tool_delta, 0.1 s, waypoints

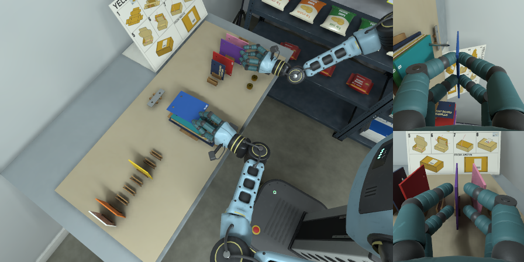R 188 753 679, -83 9 55, 55 0 83, 13, tips 19 -14 131, 19 15 131, -19 15 131, -19 -15 131. L 3 704 357, -78 10 62, -8 -100 6, 0, tips 19 5 130, 19 -8 131, -19 -7 130, -19 6 130. Base. Camera 1674, -1 91 41, 100 1 0

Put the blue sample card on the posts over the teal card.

R500500500500500501499t500500500i500500500m500501500r500499500 L491488501500500499500t500474483i500538470m500537471r500466474 B500500500
